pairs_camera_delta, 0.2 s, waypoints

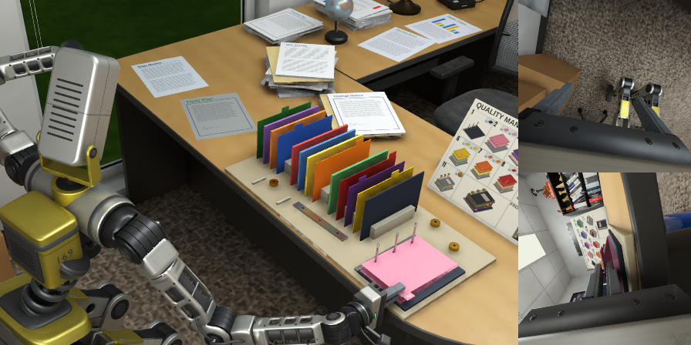R 342 289 1640, 79 -34 50, -3 81 59, 8. L -527 -165 1989, -2 81 59, 76 40 -51, 110. Base. Camera 1972, 2 -81 -59

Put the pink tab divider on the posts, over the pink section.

R: position x=+0 y=+6 z=-8 rotation rx=+0.1 ry=+0.0 rz=+0.0 grip=+1 | L: position x=+0 y=+0 z=+0 | base forward=+0 left=+0 turn_left=+0.0
